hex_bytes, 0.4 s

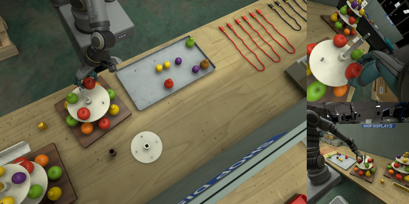R -220 746 385, 1 100 -1, -87 0 -50, 43, tips 11 9 104, 18 64 106, 3 64 105. Base. Camera 909, 6 92 38, 100 -6 0

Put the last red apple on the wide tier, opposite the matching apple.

7F880D8B77F881C800A6B811809807800800800800800800800800800
